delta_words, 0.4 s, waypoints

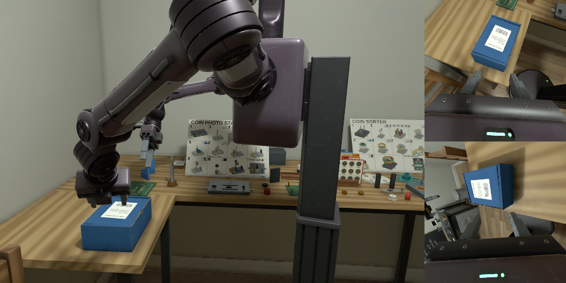R -238 311 1064, -6 76 -64, 7 65 76, 60. L -252 310 700, -15 75 65, 97 0 22, 60. Base. Camera 1304, 0 22 98, 100 -1 0

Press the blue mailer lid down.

done
